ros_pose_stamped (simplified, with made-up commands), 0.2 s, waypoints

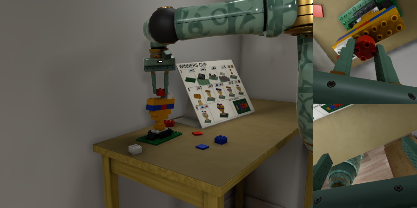R 543 -361 1189, 0 0 -100, 0 -100 0, 110. L 570 262 981, 1 -3 -100, 52 85 -2, 31. Base. Camera -269 876 1134, 80 -57 -19, -58 -81 -2
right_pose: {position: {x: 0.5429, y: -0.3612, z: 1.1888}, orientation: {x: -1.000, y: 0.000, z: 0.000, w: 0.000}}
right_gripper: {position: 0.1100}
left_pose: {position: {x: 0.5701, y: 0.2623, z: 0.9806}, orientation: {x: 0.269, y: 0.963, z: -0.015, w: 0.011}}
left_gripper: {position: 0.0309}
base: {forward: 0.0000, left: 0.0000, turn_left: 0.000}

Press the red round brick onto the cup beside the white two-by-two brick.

right_pose: {position: {x: 0.5432, y: -0.3614, z: 1.1880}, orientation: {x: -1.000, y: 0.000, z: 0.000, w: 0.000}}
left_pose: {position: {x: 0.5692, y: 0.2608, z: 0.9976}, orientation: {x: 0.269, y: 0.963, z: -0.011, w: 0.011}}
left_gripper: {position: 0.0209}
